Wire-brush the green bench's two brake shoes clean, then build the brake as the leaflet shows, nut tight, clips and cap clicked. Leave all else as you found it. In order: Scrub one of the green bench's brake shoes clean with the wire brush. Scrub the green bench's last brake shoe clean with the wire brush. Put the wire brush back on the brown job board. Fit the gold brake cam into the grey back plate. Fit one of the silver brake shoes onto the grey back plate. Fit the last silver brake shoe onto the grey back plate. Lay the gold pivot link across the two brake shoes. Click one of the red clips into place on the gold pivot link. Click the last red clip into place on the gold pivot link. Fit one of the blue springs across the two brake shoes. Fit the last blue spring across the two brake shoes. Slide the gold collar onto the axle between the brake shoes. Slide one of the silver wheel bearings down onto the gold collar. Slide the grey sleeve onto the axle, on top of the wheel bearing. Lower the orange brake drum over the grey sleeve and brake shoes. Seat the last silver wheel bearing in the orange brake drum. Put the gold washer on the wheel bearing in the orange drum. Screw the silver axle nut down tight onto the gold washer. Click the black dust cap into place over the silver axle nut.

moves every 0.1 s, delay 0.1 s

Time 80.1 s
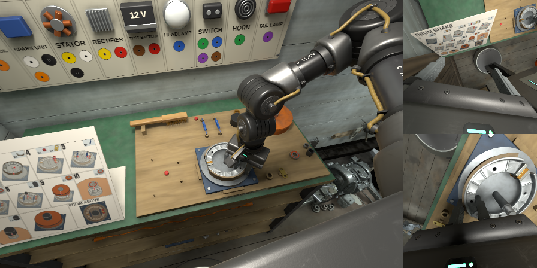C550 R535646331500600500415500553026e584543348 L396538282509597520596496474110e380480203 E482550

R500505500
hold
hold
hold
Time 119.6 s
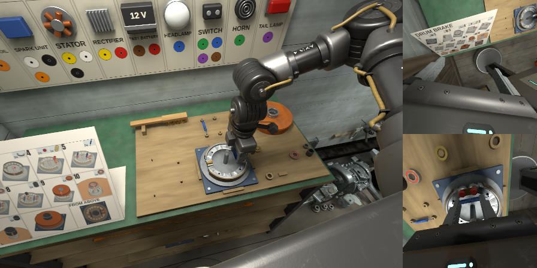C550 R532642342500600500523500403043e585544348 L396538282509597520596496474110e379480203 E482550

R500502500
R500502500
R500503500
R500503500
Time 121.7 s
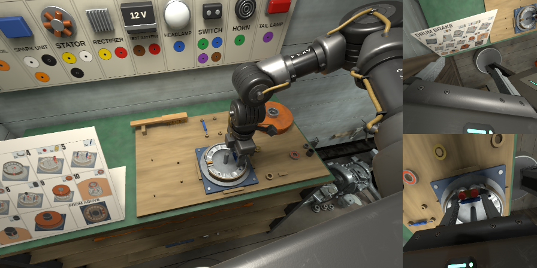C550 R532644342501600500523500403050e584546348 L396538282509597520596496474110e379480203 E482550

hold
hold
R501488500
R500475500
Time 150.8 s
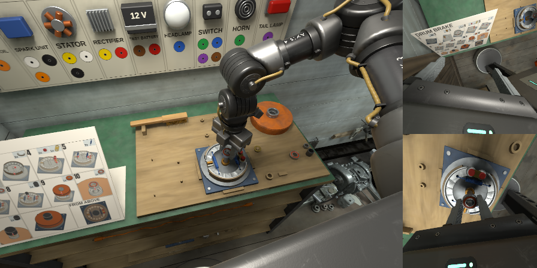C550 R523635340500600500567500426033e577538349 L396538282509597520596496474110e379480203 E482550

hold
hold
R501507500
R501513500
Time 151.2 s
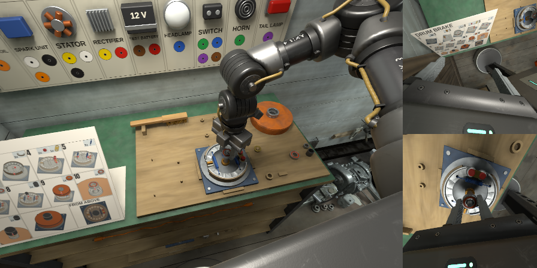C550 R523635340500600500567500426033e577539349 L396538282509597520596496474110e379480203 E482550

R500520500e494511502
R500523500
R501520500
R501514501
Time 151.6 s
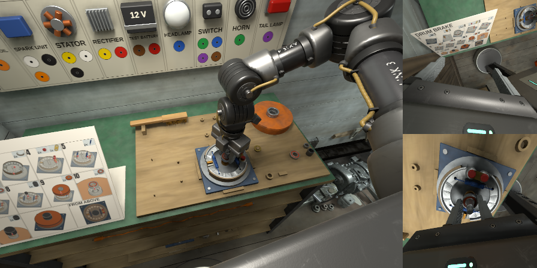C550 R523642340500600500567500426033e575543350 L396537282509597520596496474110e380480203 E482550

R501509500
R501506500
hold
hold
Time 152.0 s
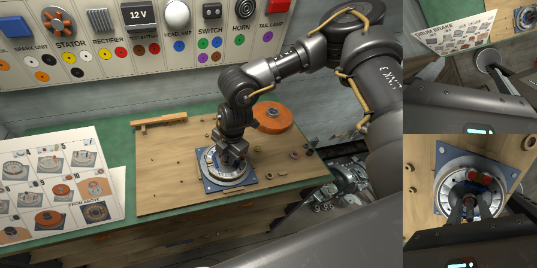C550 R523645340500600500567500426033e575546350 L396537282509597520596496474110e380480203 E482550

hold
R501502500
R501501500500500500510
R501500500500500500508
hold
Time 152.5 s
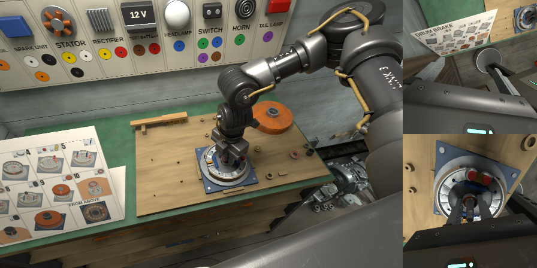C550 R523645340500600500567500426034e575545350 L396537282509597520596496474110e380480203 E482550

R500500500
hold
hold
hold
R500487500
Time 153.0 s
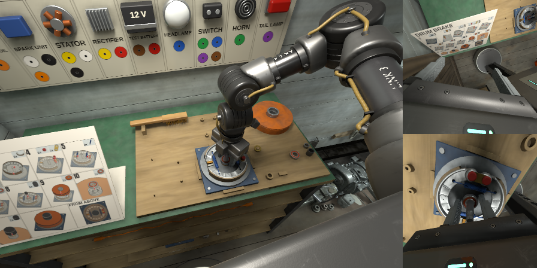C550 R523645340500600500567500426041e575546350 L396537282509597520596496474110e380480203 E482550

R500473500
R503461500
R508458500500499500500
R521468503500497500500e525473490
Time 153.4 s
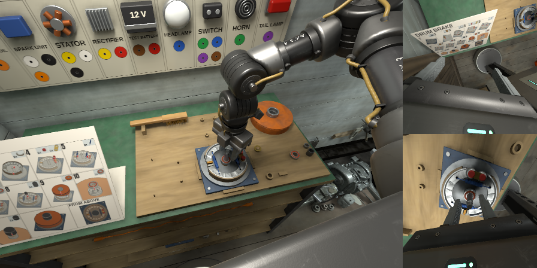C550 R524633340500600500567500426041e577539349 L396537282509597520596496474110e380480203 E482550

R535484506500495500500e537485488
R547497508500494500500
R554503509500493500500
R555505509500493500500
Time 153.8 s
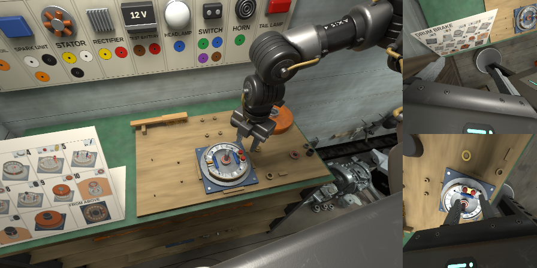C550 R540627343499600500573501431041e593532344 L396538282509597520596496474110e380480203 E482550

R555506508500493499500
R555506508500493499500
R555506509500493500500e545509470
R555506509500493500500
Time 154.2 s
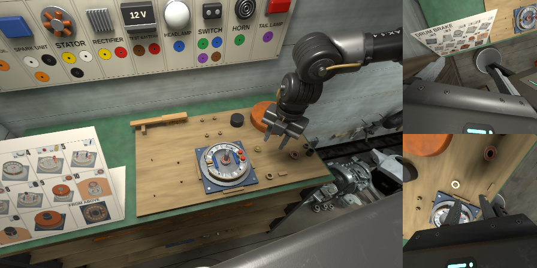C550 R564630346499600500580500439041e615537333 L396538282509597520596496474110e379480203 E482550

R555506509500493499500
R555506508500493499500
R553506508500493499500
R549509508501493500500
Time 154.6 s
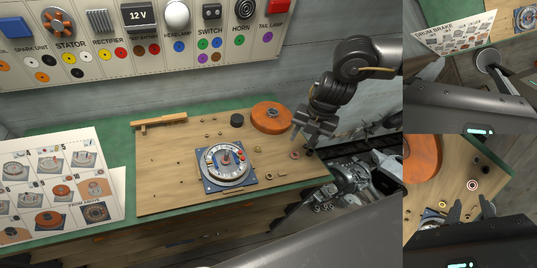C550 R587633350499600499585500448041e632542319 L396538282509597520596496474110e379480203 E482550

R542514507501494500497
R527520504
R511523502500499499500
R502518501
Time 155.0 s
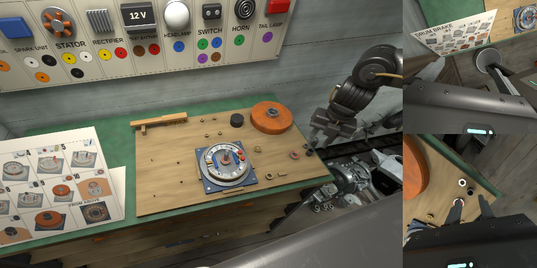C550 R602640352499600500589501454038e640548311 L396538282509597520596496474110e379480203 E482550

R499510501
hold
R500501499
hold
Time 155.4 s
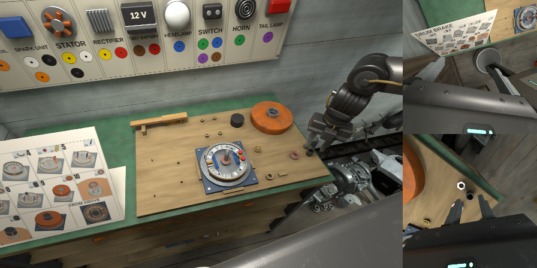C550 R602644352500600500589500454038e639549312 L396538282509597520596496474110e379480203 E482550

hold
hold
R499505500
R499511499
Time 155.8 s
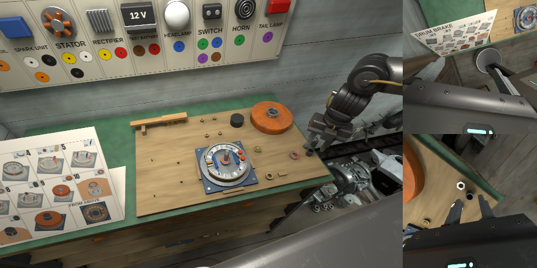C550 R602644352500600500589500454038e639549311 L396538282509597520596496474110e379480203 E482550

R500516499
R500518500500499500500e499510503
R500515500e499510503
R500510500
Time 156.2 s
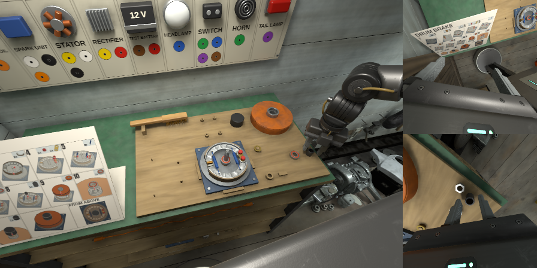C550 R602650352500600500589500455038e638551313 L396537282509597520596496474110e379480203 E482550

R499505500
R500503500
R500501500
hold
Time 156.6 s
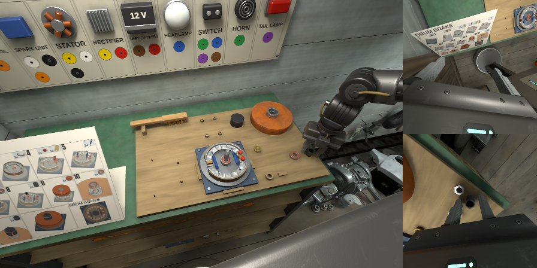C550 R602653352500600500589500455038e638553314 L396538282509597520596496474110e379480203 E482550

hold
hold
R500500500500500500462
hold
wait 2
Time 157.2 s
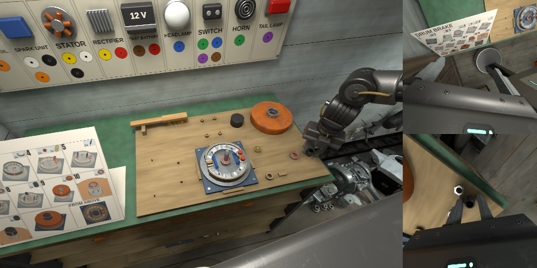C550 R602653352500600500589500455027e638553314 L396538282509597520596496474110e379480203 E482550

hold
hold
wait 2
R497488499
R492477498
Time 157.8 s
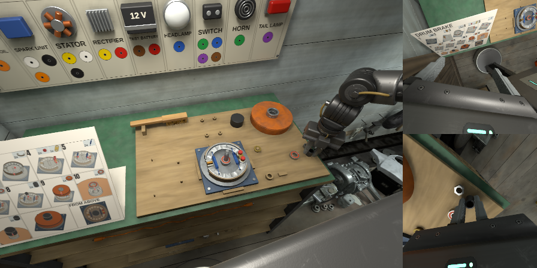C550 R602653352500600500589500455021e638553314 L396538282509597520596496474110e379480203 E482550

R479475496
R466479494500499500500
R456483493
R452485493500498500500
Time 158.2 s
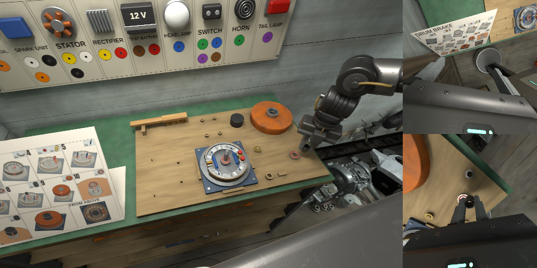C550 R591643350500600500589500455021e636550315 L396538282509597520596496474110e379480203 E482550

R451485492e470486529
R451484491499499500500e469485529
R451484492499499500500e465487529
R451485492500498500500e462488528
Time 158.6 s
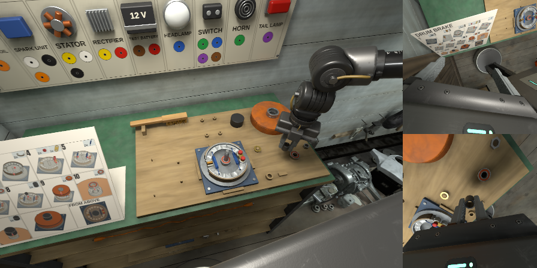C550 R571636347500600500590500457021e625545327 L396538282509597520596496474110e379480203 E482550

R450485492e458485527
R450485491500499501500e454480524
R450484491499498501500e453478521
R452484492e452480517
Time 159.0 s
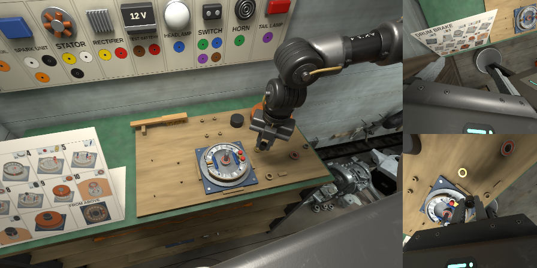C550 R549630343500600501591500459021e607539339 L396538282509597520596496474110e379480203 E482550

R452485492500499500500
R452485492500499500500
R461488493
R472491495500499501500
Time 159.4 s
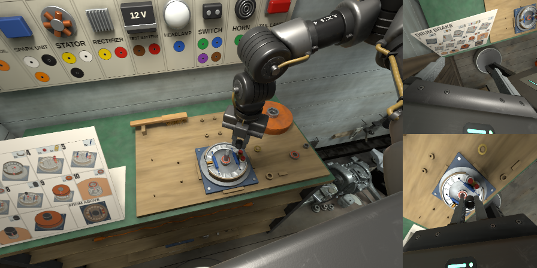C550 R529623340501600500592500460021e586531345 L396538282509597520596496474110e380480203 E482550

R483494497500499501500
R492497499
R497499500
hold
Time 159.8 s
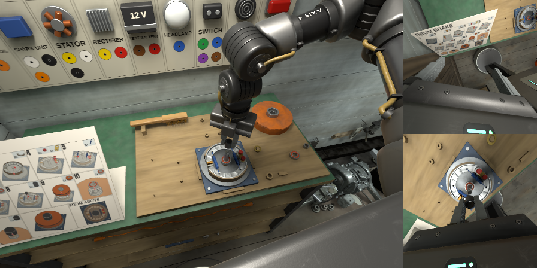C550 R522621339500600500592500461021e578529347 L396538282509597520596496474110e379480203 E482550

hold
hold
hold
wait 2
R502508501
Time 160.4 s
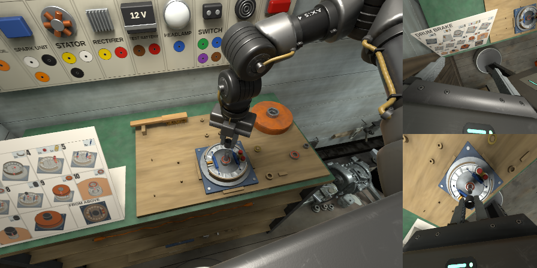C550 R522621339500600500592500461021e578529347 L396538282509597520596496474110e379480203 E482550

R503516502
R502518502
R501516502
R500515500
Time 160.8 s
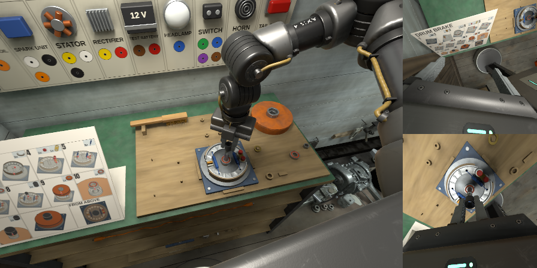C550 R523627340500600500592500461021e578533348 L396538282509597520596496474110e379480203 E482550

R500513500
R500511500
R500508500
R500505499e495500500
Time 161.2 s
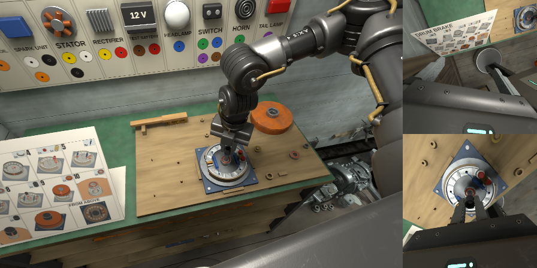C550 R523632340500600500592500461021e578538349 L396538282509597520596496474110e379480203 E482550

R500503500e497498500
Re499499500
hold
hold
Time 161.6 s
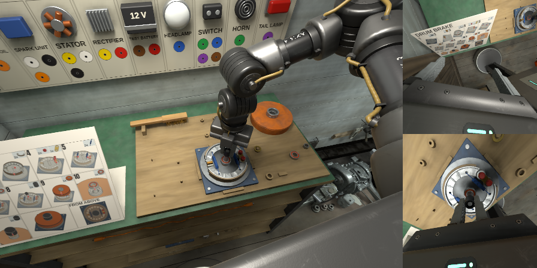C550 R523634340500600500592500461021e577538349 L396538282509597520596496474110e379480203 E482550

hold
R501504500
R500508500
R500513500
R500515500
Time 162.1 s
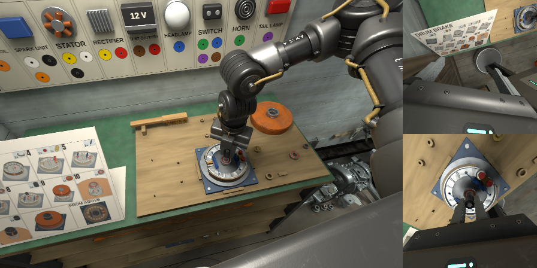C550 R523636340500600500592500461021e577540349 L396538282509597520596496474110e379480203 E482550

R500514500
R500509500
R500505499
R500502500
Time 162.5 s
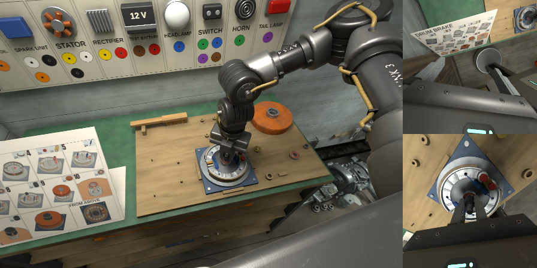C550 R523642340500600500592500461021e576544350 L396538282509597520596496474110e379480203 E482550

R500501500
hold
hold
R500500500
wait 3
R500500500500500500510
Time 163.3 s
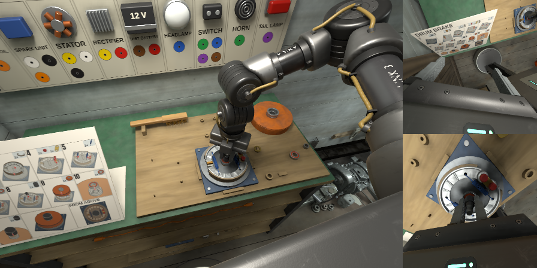C550 R523642340500600500592500461021e576544350 L396538282509597520596496474110e379480203 E482550

R500500500500500500508
hold
hold
hold
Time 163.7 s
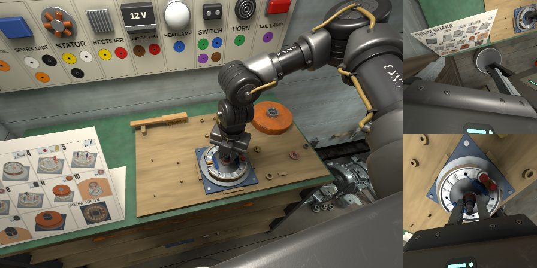C550 R523642340500600500592500461029e576544350 L396538282509597520596496474110e379480203 E482550

hold
R500488500
R501475501
R505466504
R511466510500500499535
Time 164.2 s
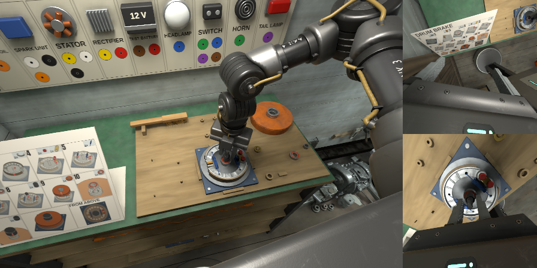C550 R523635340500600500592500461029e577541349 L396538282509597520596496474110e379480203 E482550

R520477522
R529492532
R536501539e533500491
R539504541e530502491
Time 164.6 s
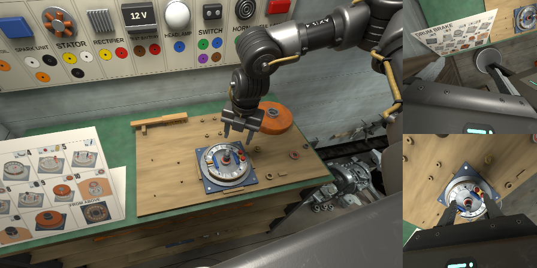C550 R533627351500600500592500461063e587534346 L396538282509597520596496474110e379480203 E482550

R539505541e525504492
R538505540e521505493
R537505540e517505494
R537506540e511504496
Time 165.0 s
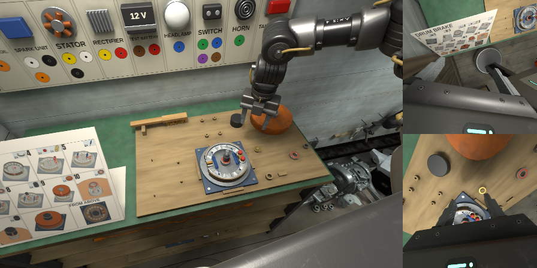C550 R549629368500600500592500462064e598536343 L396538282509597520596496474110e379480203 E482550

R538506541
R539505541
R537505540500499500500
R534506537
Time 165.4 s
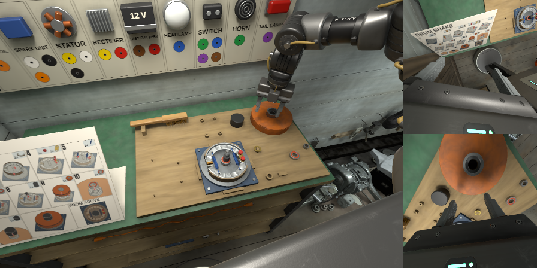C550 R566632385500600499592500462064e601538341 L396538282509597520596496474110e379480203 E482550

R526507529
R517509520
R508509510
R502507503e500508501
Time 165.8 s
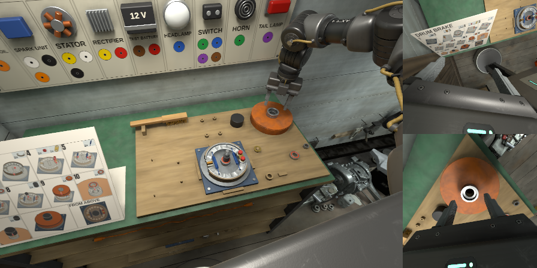C550 R576635396500600499593500462064e598541343 L396538282509597520596496474110e379480203 E482550

Re502507500
R500501500
hold
hold
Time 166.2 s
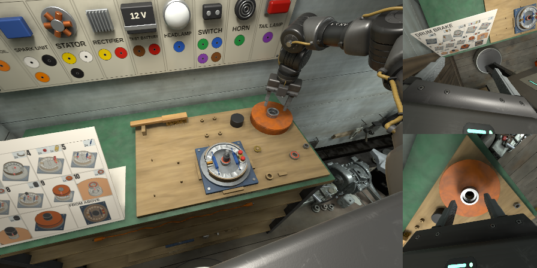C550 R576636397500600500593500462064e597544344 L396538282509597520596496474110e379480203 E482550

hold
R499505499
R499511499
R499516499
R499516499501500500500
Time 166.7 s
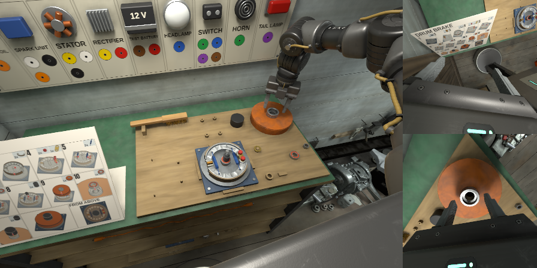C550 R576639397500600500593500462064e597546344 L396538282509597520596496474110e379480203 E482550

R500513499
R500509499
R500506500
hold
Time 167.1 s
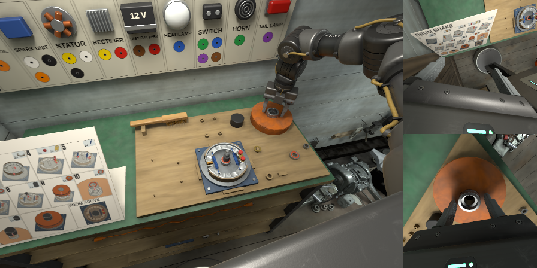C550 R576645396500600500593500462064e597549344 L396538282509597520596496474110e379480203 E482550

R500501500
hold
R500500500
hold
R500500500500500500460
R500500500500500500460
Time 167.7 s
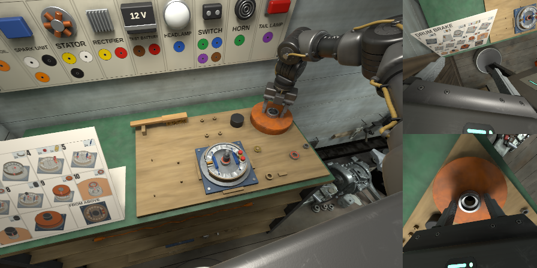C550 R575645396500600500593500462064e597549344 L396538282509597520596496474110e379480203 E482550

R500500500500500500460
R500499500500500500460
R500499500500500500460
R500499500500500500490
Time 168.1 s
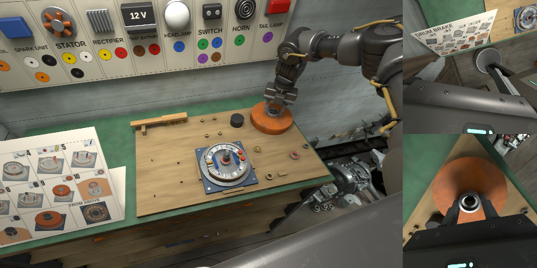C550 R575645396500600500593500462048e597550344 L396538282509597520596496474110e379480203 E482550

R500499500500500500490
R500499500500500500490
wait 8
R500495500
R499489499
R494475494
R486463486
R477460475
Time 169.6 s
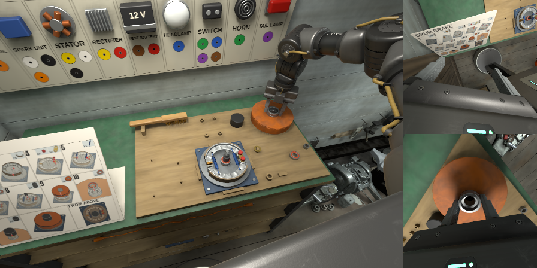C550 R574642395500600500593500462048e598547343 L396538282509598520596496474110e379480202 E482550

R470468466500499500500
R466475463500498500500e506484495
R465479463e501485497
R464479463500498501500e495483499
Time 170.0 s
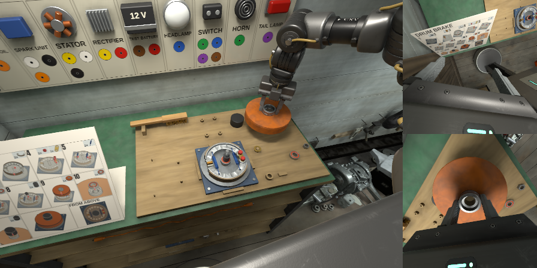C550 R563630383501600501593500463048e602540341 L396538282509597520596496474110e379480203 E482550

R465479462e490480500
R464478461499498500500e488480501
R464478460499498500500e485482502
R464478461500498500500e480478502
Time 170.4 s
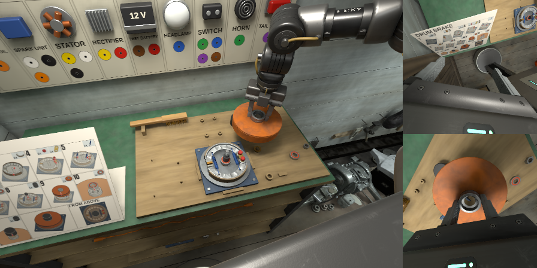C550 R549622367500600501594500465048e599532341 L396538282509598520596496474110e379480203 E482550

R464479461500498500500e475474502
R465479462500498500500e473477502
R465480462e472480502
R469487465499498500500e472487503
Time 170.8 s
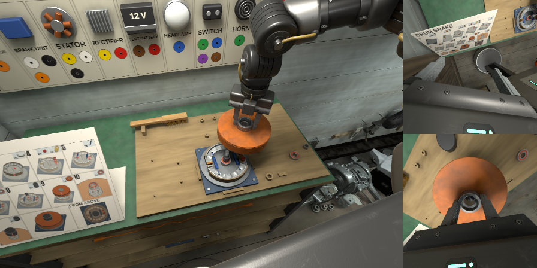C550 R534615352500600501594500467048e590524342 L396538282509598520596496474110e379480203 E482550

R474499472e473496505
R483518482e479511508
R492533491e485523510
R498535497e491525509
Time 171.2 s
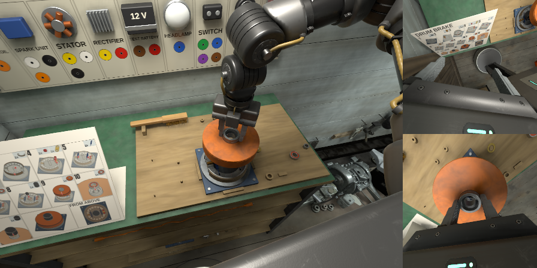C550 R523616340501600501595500469048e579523345 L396538282509597520596496474110e379480203 E482550

R500527499e494519506
R500515499e496511503
R500506498e500506502
Re500501500
